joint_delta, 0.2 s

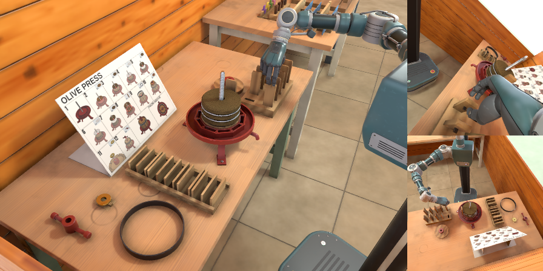R joints 82 45 -83 82 119 -79 -75, 534 -126 157, -1 0 -100, -31 95 0, 26, tips 15 26 125, 24 67 126, 6 67 126, -10 40 66, -22 39 59. Torso joints 631. Base. Camera -67 821 838, 54 -52 -67, -69 -73 1

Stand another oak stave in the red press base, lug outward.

R479500499499490515488499t500500500i500500500m500500500r500499501l501501499 B500500500
